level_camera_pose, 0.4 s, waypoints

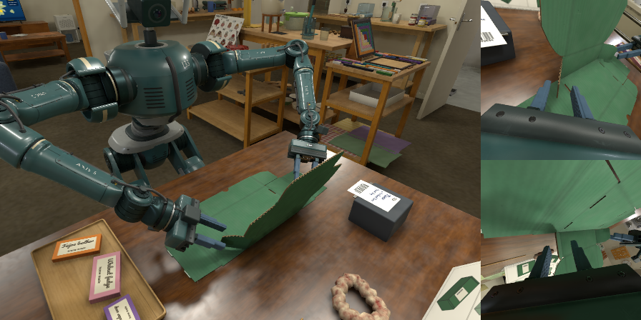R -37 509 458, 82 56 10, 1 -18 98, 38. L 202 503 675, -16 53 -83, -98 -15 9, 39. Base. Camera 1314, 1 54 84, 100 -2 0
R491627365582556510501482598038 L551626419484553417402485509039 B500500500

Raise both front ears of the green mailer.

R486623354564563544468470590052 L561622423453563438412474541051
